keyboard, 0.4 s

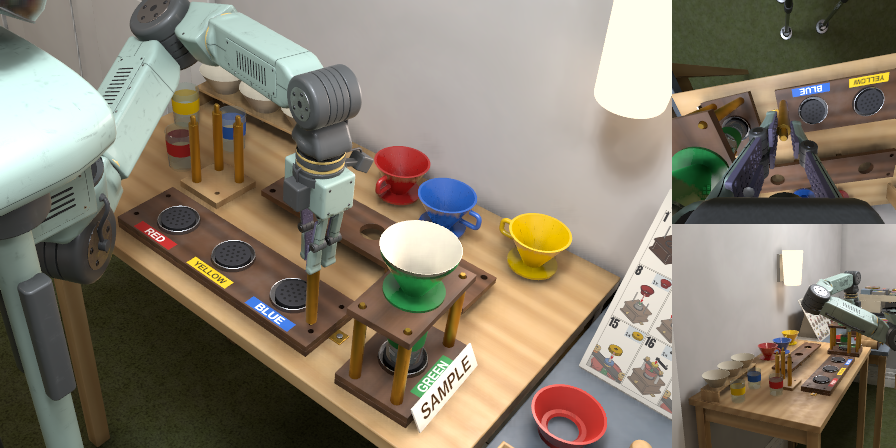R 12 727 843, -1 100 0, -64 0 77, 16. Base. Camera 906, 4 62 78, 100 -6 0

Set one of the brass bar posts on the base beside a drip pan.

> f16 x8
